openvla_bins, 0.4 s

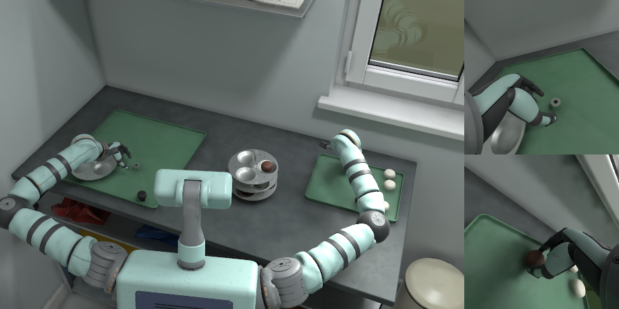R 413 42 1604, 1 73 68, 70 -49 52, 18, tips 13 17 104, 13 59 105, 6 36 59. L -362 23 1589, 48 64 61, 1 68 -73, 27, tips 13 -12 104, 12 -67 106, 5 -36 62. Base. Camera 1155, 0 -73 -68

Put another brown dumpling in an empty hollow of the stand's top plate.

116 107 108 128 127 127 6 129 129 127 128 126 128 128 128 127 128 128 128 128 128 128 86 128 128 128 128 128 128 128 128 128 128 128 128
